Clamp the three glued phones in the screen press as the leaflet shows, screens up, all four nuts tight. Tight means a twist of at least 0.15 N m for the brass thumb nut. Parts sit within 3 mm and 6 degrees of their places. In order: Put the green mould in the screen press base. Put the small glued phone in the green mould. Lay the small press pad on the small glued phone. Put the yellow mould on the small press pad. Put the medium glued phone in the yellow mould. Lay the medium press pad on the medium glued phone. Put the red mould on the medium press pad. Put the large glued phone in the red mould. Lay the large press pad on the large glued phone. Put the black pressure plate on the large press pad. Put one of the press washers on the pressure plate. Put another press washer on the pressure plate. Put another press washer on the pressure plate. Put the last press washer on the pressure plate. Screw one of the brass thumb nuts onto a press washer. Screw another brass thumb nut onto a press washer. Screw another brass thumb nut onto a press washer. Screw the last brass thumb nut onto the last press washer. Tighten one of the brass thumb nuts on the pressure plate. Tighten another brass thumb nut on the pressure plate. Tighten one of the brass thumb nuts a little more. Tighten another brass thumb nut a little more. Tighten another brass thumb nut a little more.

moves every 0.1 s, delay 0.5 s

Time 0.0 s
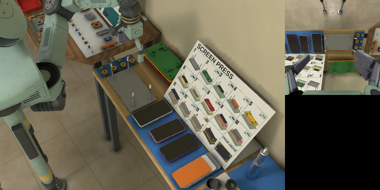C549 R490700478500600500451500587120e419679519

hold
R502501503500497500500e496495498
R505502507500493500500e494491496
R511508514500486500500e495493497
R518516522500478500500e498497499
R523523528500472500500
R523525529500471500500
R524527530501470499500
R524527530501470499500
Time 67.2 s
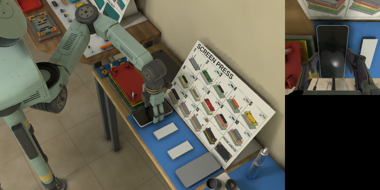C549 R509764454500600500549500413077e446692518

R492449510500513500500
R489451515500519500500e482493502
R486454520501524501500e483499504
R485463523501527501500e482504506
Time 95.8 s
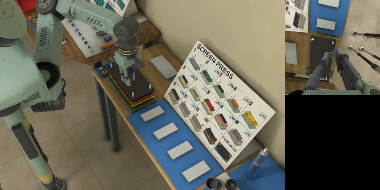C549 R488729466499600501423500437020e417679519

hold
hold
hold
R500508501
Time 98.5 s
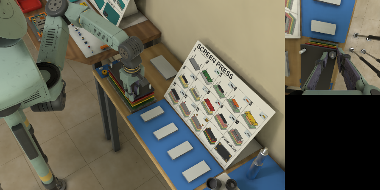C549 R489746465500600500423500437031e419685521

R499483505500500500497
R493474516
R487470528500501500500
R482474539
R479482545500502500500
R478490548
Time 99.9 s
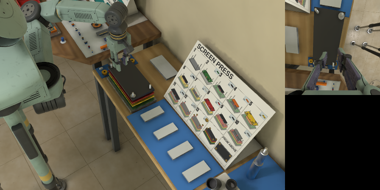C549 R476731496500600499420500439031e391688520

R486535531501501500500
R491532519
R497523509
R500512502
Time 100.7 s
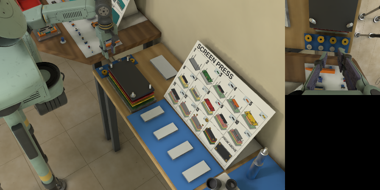C549 R461749530500600499418500443031e372699515

hold
hold
R500508500
R500517500
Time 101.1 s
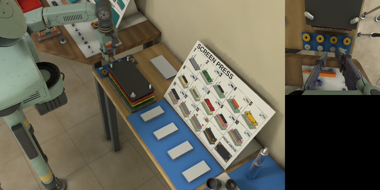C549 R461751530500600500418500443031e372699515

R499525500
R499527500
R500523499
R501515499
R500507500
hold
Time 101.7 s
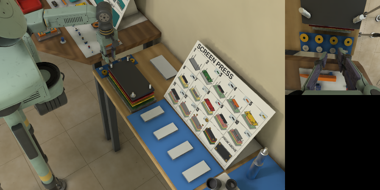C549 R461757530500600500418500443031e372702516

hold
R500500500500500500485
hold
hold
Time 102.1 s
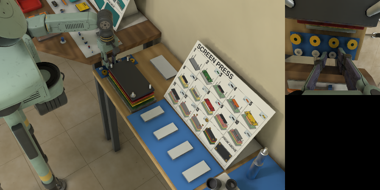C549 R461764530500600500418500443031e372706516

hold
hold
hold
R500500500500500500495
hold
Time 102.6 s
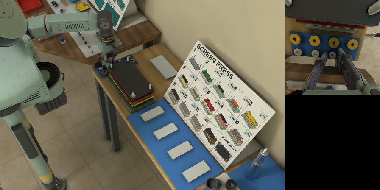C549 R461764530500600500418500443023e372706516

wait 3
R501490499
R502478498
R505464494
R510454488
R517451480
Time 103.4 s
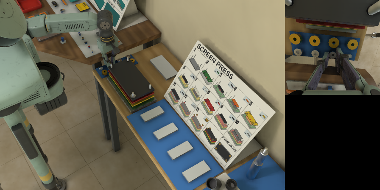C549 R461764530500600500418500443020e372706516

R523455474
R528464468
R533470464
R536476460
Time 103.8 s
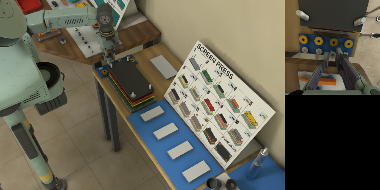C549 R463751528500600500418500443020e374699516

R537481459
R537487459
R538491456
R538496456
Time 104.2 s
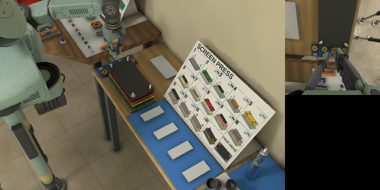C549 R474734515500600500418500443020e385688518

R539499455e553501504
R537503458e553507503
R533508462
R523511474
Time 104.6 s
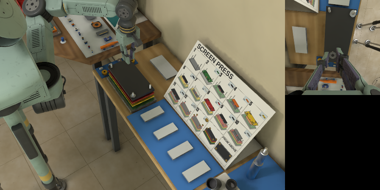C549 R489728497500600500418500443020e403680519

R511512487
R504509496
hold
hold
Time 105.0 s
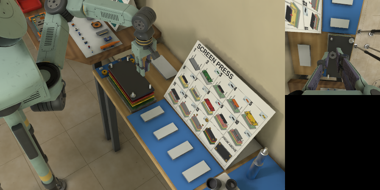C549 R505729478499600500418500443020e425679519

hold
hold
hold
hold
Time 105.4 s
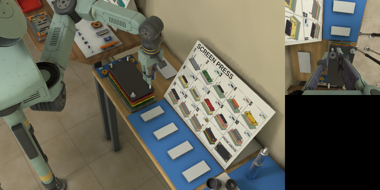C549 R508733475500600500418500443020e429680519

R500509500
R500517500
R500520500
R500517501
R500513501
R500508500
R500504500
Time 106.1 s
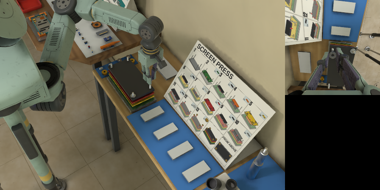C549 R508735475500600500418500443020e429681519

R500504500
hold
hold
hold
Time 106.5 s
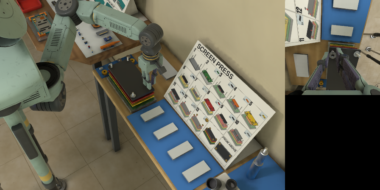C549 R508741475500600500418500443020e429684520

R500503500
R500506500
R500507500
R500507499500500500514
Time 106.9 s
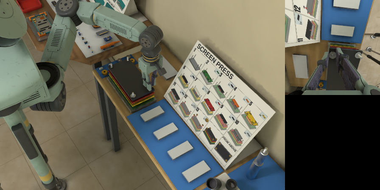C549 R508743475500600500418500443020e429684520

hold
hold
hold
R500500501
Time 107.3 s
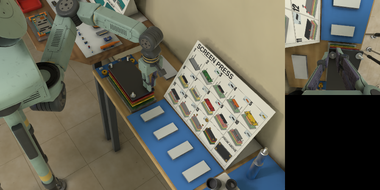C549 R508745475500600500418500443020e429685521

hold
hold
hold
R499493501500500500497
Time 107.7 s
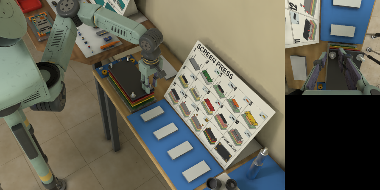C549 R508746475500600500418500443034e430686521

R496485505
R489479518
R481478531
R476483540
R473490543
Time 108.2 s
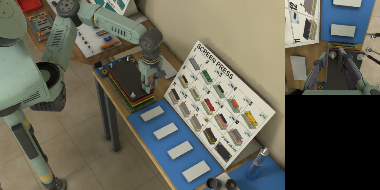C549 R508746475500600500418500443034e429685521

R472496545
R473499545
R473502546
R473506545
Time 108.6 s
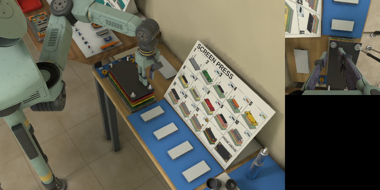C549 R502737484500600500418500443031e418684521

R473509544
R473512543
R474516543
R475521540
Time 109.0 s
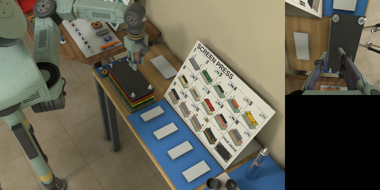C549 R491735503501600500418500443031e401688522

R479529535
R484533527
R490530516
R496522506
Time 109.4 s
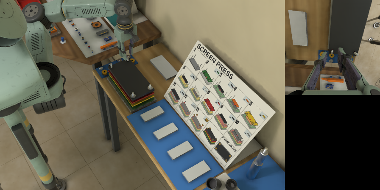C549 R480739522500600499418500443031e390694521

R500511501
R501504500
hold
hold
